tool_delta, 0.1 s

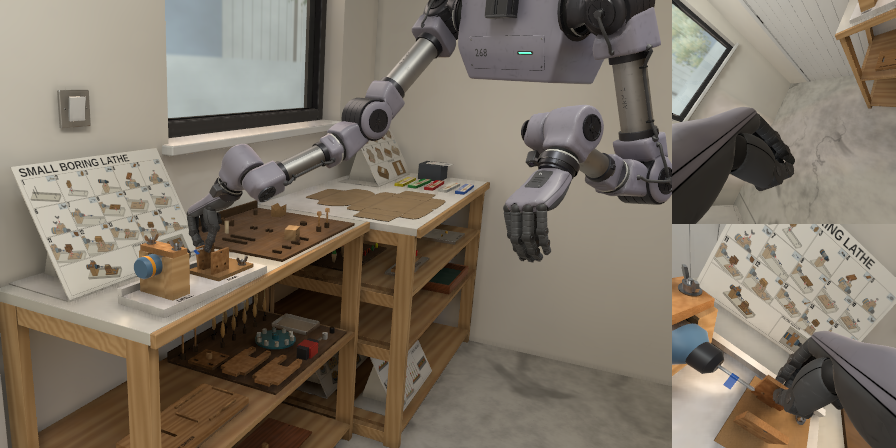R -286 412 1347, 3 100 -4, -87 4 48, 0, tips 15 38 123, 21 53 125, 5 54 125, -12 42 56, -28 40 51. L 327 280 956, 12 99 -12, 85 -4 52, 0, tips 14 -41 123, 21 -51 125, 5 -50 125, -11 -51 122, -29 -52 109. Base. Camera 493, 1 25 97, 100 -4 0

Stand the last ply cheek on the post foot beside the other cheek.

R500495503491501500499t503518492i499488495m500491495r500500500l500500500 L500500500500500500501t501498499i500503499m500501500r500500500 B500500500
